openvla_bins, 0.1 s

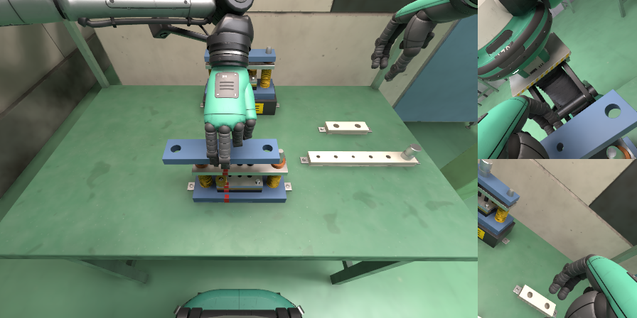R 290 -181 394, 0 62 78, 2 -78 62, 30, tips 15 25 125, 23 69 125, 6 69 125, -10 40 66, -22 39 59. L -32 -20 369, -1 63 78, 0 -78 63, 43, tips 15 -18 124, 23 -76 125, 6 -76 125, -10 -42 56, -22 -42 51. Base. Head 0 44. Camera 464, 0 -62 -79

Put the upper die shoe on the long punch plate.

128 128 128 128 128 128 79 128 128 128 128 128 128 128 128 128 128 128 128 128 128 128 135 124 133 128 128 128 76 128 128 128 128 128 128 128 128 128 128 128 128 128 128 128 128 128 128 128 128
